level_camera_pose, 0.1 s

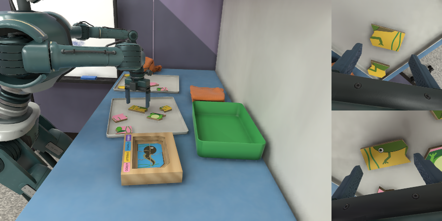R -121 454 1072, 0 100 0, 91 1 -41, 95. L -200 413 1548, 0 100 1, -86 0 -51, 86. Base. Camera 498, 1 42 91, 100 -3 0
R470614518500600500591501459095 L450603637500600501414500449086 B500500500

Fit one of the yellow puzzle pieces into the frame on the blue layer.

L450604637500600501414500450086
